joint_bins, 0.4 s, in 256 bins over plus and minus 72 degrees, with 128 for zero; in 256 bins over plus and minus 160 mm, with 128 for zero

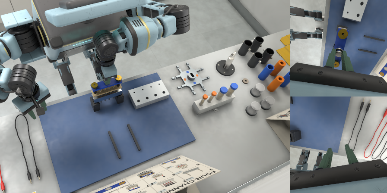R joints 144 66 -84 123 111 -106 40, 401 -308 182, 0 -1 -100, 33 -94 1, 38. L joints 152 10 -89 101 -60 91 -4, 388 -26 203, -2 1 -100, 99 -10 -2, 18. Torso joints 301. Base. Camera 943 -278 1066, -41 34 -85, 50 86 11

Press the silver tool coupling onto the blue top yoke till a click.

128 128 128 128 128 128 128 88 128 128 128 128 128 128 128 24 128 128 128 128
